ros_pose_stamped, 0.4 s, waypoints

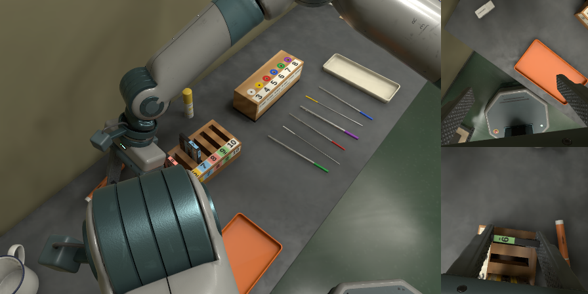R 757 -330 88, 32 27 -91, 65 -76 0, 63. L 617 -69 282, 0 0 -100, 0 -100 0, 128. Camera 584 18 754, -5 -57 -82, -100 7 1
right_pose: {position: {x: 0.7567, y: -0.3301, z: 0.0877}, orientation: {x: -0.917, y: -0.336, z: -0.200, w: 0.073}}
right_gripper: {position: 0.0632}
left_pose: {position: {x: 0.6165, y: -0.0687, z: 0.2818}, orientation: {x: -1.000, y: 0.000, z: 0.001, w: 0.001}}
left_gripper: {position: 0.1280}

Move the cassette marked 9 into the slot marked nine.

right_pose: {position: {x: 0.7491, y: -0.3366, z: 0.1761}, orientation: {x: -0.917, y: -0.336, z: -0.200, w: 0.072}}
right_gripper: {position: 0.0521}
